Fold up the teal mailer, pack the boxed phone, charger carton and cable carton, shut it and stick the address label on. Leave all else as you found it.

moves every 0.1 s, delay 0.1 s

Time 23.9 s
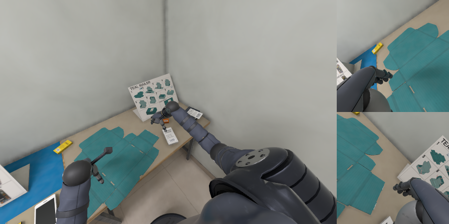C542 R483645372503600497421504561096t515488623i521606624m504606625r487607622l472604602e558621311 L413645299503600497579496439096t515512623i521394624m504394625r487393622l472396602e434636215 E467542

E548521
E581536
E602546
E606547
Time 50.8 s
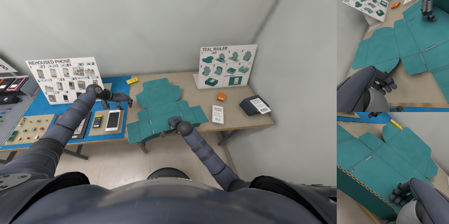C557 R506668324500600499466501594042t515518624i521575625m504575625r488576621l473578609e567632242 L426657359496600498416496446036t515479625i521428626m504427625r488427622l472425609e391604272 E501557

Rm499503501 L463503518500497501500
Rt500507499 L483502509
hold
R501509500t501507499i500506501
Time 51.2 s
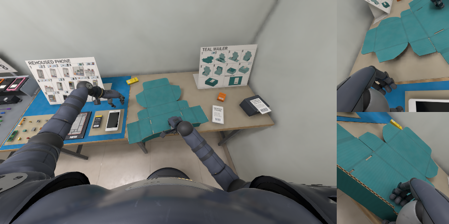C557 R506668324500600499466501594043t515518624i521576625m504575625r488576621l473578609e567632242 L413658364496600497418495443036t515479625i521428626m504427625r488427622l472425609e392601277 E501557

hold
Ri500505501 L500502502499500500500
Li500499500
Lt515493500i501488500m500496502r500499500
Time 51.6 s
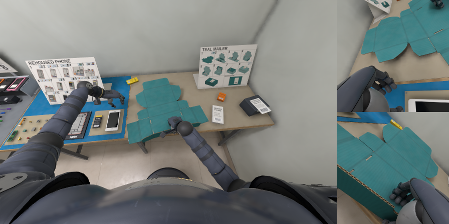C557 R506668324500600499466501594043t515518624i521577625m504576625r488576621l473578609e567632242 L413658364496600497418495443036t515479625i521428626m504427625r488427622l472425609e391601277 E501557

Ri500504501 Lt540475493i502471497m499479504r499488501l499496500
Rm500503502 Lt551454477i504445483m500445495r497462498l496487498
Lt536440461i504447476m500431479r496445487l491468490
Lt502439455i504462476m501446474r496446476l490461481
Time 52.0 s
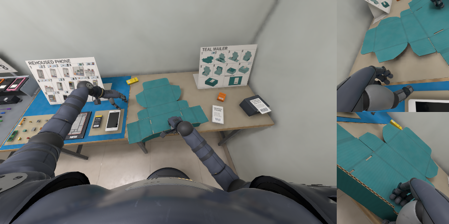C557 R506668324499600499466501594043t515518624i521576625m504575625r488576621l473578609e567632242 L413658364496600497418495443043t554457619i523396623m504402629r486411624l471420609e391601277 E501557

R501509500497500498500t501507500i500503501 Lr498467479l492469480
Lt489482485i501493492m500491491
Lt493494496i500497497r500495494l499493492
Rm501502501 L500504502
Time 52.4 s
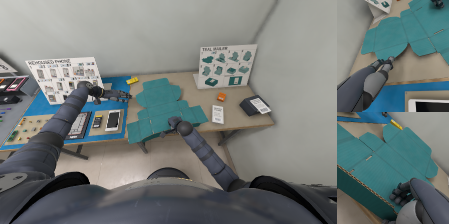C557 R506668324500600499466501594042t515518625i521576626m504575626r488576621l473578609e567632242 L413658364496600497418495443030t559397574i527358598m504348603r483357600l460379588e392601277 E501557

L502517504500499500500
Ri500502500 L504531507500497500500t498500501
Rt501506499 L507533508500497500500
L512527509500497500500
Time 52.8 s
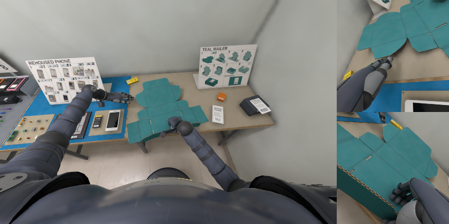C557 R506668324500600499466501594042t515519625i521576626m504575626r488576621l473578609e567632242 L414666365496600497419495441029t556396574i527357597m504347602r483356597l461377585e395603278 E501557

Ri500501500 L520516509
Rt501507498m500502500 L525504509
L520485505500503500500
L512468499500505500500
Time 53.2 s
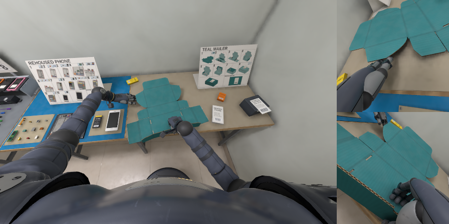C557 R506668324500600499466501594043t515518624i521576625m504575625r488576621l473578609e566632242 L423671368496600497420495440029t555396574i526357598m504347602r483356597l461377585e401605281 E501557

L508460490500506500500
R501509499t500505500r500497500l500497500 L508460483500506500500i501499499
Rt500506500i500497500m500499500r500495500l500495500 L509464477500507500500i501499498
Rt500510499i500495500m500498500 L510468473499508499500
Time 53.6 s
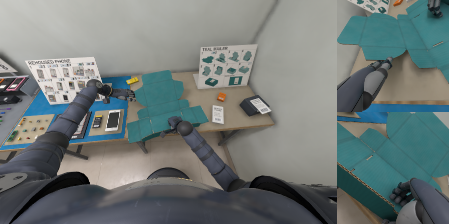C557 R506668324500600499466501594043t515519624i521577625m504576625r488575621l473578609e567632242 L427656364495600498416495446029t555396574i526357598m504347602r483356597l461377585e395603278 E501557

Rt500512498i500494500m500497500 L511473470499508499500
Rt500511498 L512476468499508500500
Rt500509499i500496500m500499500 L514483464499508500500
Rt500507499i500497500m500501500 L515491461500507499500
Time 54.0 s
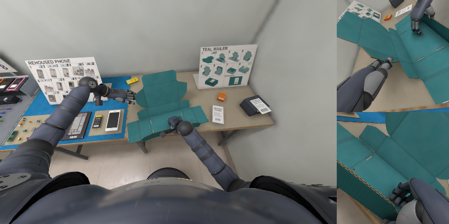C557 R506668324500600499466501594041t515519624i521576625m504573625r488571621l473573609e567632242 L431643351495600498410494457029t555396574i526358597m504347602r483356597l461377585e387600270 E501557

Rt500505499i500498500 L515500459500505499500i502499499
Rt500504499m500502500 L515507459499505500500
Rt500503500i500499500 L516514460499504500500
Rt500502500 L517519462499503500500i503499499
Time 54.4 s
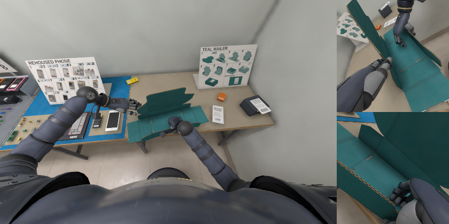C557 R506668324500600499467501594042t515519624i521577625m504574625r488571621l473573609e567632242 L438642330495600499406495465029t555396574i525357597m504347602r483356597l461377585e380599258 E501557

Rt500504499i500498500 L518526464i503499499
Rt500506499 L516528470t499499500
Rt500508499i500497500m500500501 L509514487t499499499i504499499
Rt501511499i500495500m500499500 L500498505
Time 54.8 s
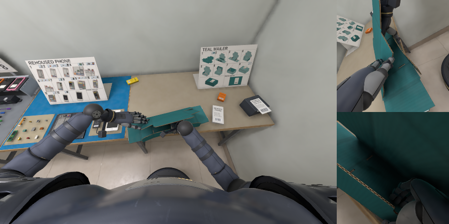C557 R506668324500600499467501594043t515518624i521577625m504575625r488571621l473573609e567632242 L445652316496600499406496466030t557397575i523355595m504347602r483356597l461377585e379600248 E501557

Rt501512498 L490485521i506500500
Rt501511498 L483478533500500501500i505500500
R501509499t501509499i500496500 L480479540500499501500i500501501
Rt501507499 L481486542500498500500i498501501
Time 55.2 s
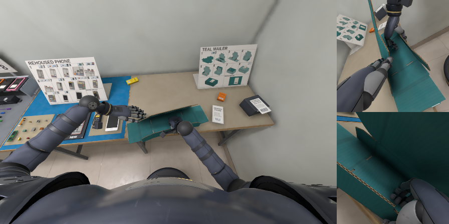C557 R506668324500600499466501594041t515519624i521577625m504574625r488571621l473573609e566632242 L441646324495600498406495466030t555396574i529355595m504347602r483356597l461377585e378599252 E501557

Rt501506499i500497500m500501500 L481496543500497500500
Rt501505499 L480504542500497500500i498501501
L476510538500497501500
L472514532500497501500
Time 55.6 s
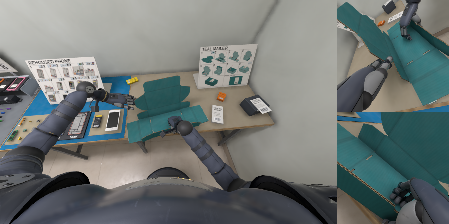C557 R506668324500600499466501594042t515519624i521577625m504574624r488571621l473573609e566632242 L432643342496600498407495462029t555396574i527357597m504347602r483356597l461377585e382599264 E501557

Rt501508499i500496500 L466517523500497500500
Rt501510499m500499500 L463518515501497500500
Rt501511499i500495500 L476512508
Rt501510499 L492504503500499501500
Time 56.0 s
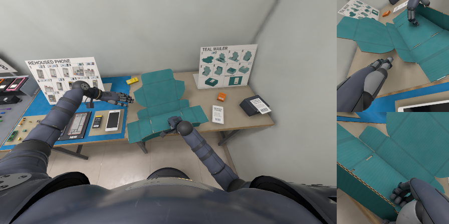C557 R506668324500600499466501594041t515519624i521577625m504574624r488571621l473573609e566632242 L416651352496600498409495458029t555396574i526357597m504347602r483356597l461377585e385599269 E501557

Rt501509499
Rt501507499i500496500m500501500
Rt501505499i500497500
Rt500504500i500498501m500502501
Rt500503500 L500501502
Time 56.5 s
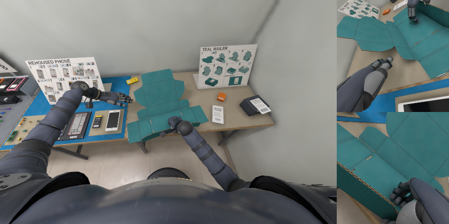C557 R506668324500600499466501594042t515519624i521577625m504574624r488571621l473573609e566632242 L416651352495600498410494457029t555396574i526357597m504347602r483356597l461377585e385599269 E501557

Rt501505499 L500501503
Rt501504499i500498500 L500501502
Rt500503500
Ri500499500
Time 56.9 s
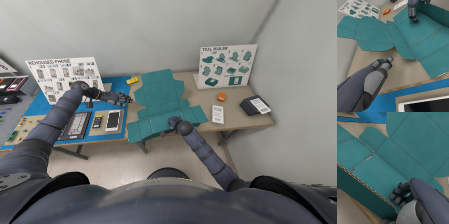C557 R506668324500600499466501594042t515518624i521577625m504574625r488571621l473573609e566632242 L416651353495600498410494457029t555396574i526357597m504347602r483356597l461377585e385599269 E501557

Rt500504500i500498500
Rt501505499
Lt500501502i501502502m500502502r500500501
Lt499505507i502506507m500525518r500509508l500503503
Lt496513514i502518516m501582519r503561524l502525517
Lt488519516i502524518m501607479r507600496l511569512
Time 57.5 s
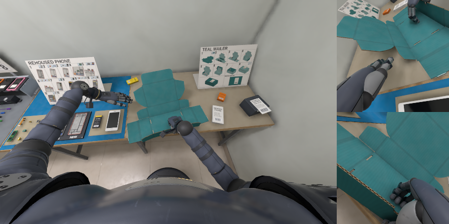C557 R506668324500600499466501594042t515518624i521577625m504574625r488571621l473573609e566632242 L416651353495600498410494457026t555398577i527359600m504353608r483357599l461378585e385599269 E501557

Lt479518513i501524516m501580443r507590454l517581477
Lt483512506i500515509m501532445r506545440l513555453
Lt489505501i500508504l508518461
Lt498503501i500504502m500499493
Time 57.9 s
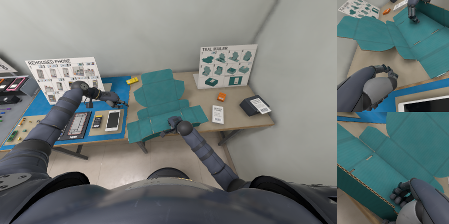C557 R506668324500600499466501594042t515518624i521577625m504574625r488571621l473573609e566632242 L416651353495600498410494457000t538416593i529384619m505460578r490461581l473458584e385599269 E501557

Lt500503501r500500497l501499495
Rt501507499i500496500m499500500 L503503500499495499500i500501500
Rt501508499 L508506498498488497500
Rm500499500 L511508496497484496500l500500499
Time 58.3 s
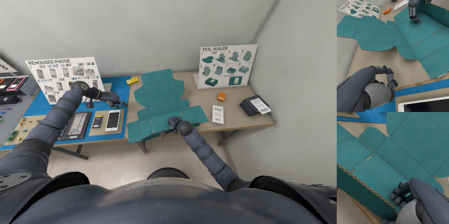C557 R506668324500600499466501594042t515518624i521577625m504574625r488571621l473573609e566632242 L416651352496600497411495455000t533421595i529390622m505459564r490462559l478463555e385599269 E501557

L512508495496482496500
L513507495496482496500
L514507496496482496500
Rt500507499 L514508497496482496500
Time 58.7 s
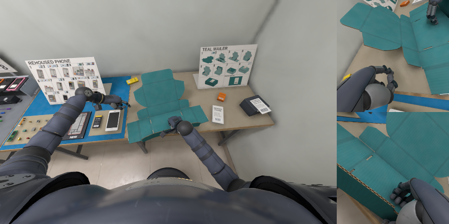C557 R506668324500600499466501594042t515519624i521577625m504574625r488571621l473573609e566632242 L422654350503600491425497433000t533422595i529390621m505459564r490462559l478463555e385602263 E501557

Rt500506499 L515508497496483496500
Ri500497500 L515507497496483496500
Rm500501500 L515507497496482496500
L516506498496482496500
